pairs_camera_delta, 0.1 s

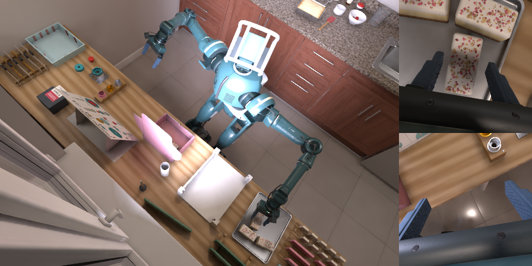R -294 -431 1390, -56 62 54, -57 -77 29, 110. L 319 467 1279, -34 74 58, -87 -48 10, 63. Base. Camera 1357, 14 -44 -89

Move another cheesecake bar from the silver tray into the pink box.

R: position x=+0 y=+0 z=+1 rotation rx=+0.1 ry=+0.0 rz=+0.0 | L: position x=-2 y=+8 z=+18 rotation rx=+0.0 ry=+0.0 rz=-0.1 grip=-3 | base forward=+0 left=+0 turn_left=+0.0
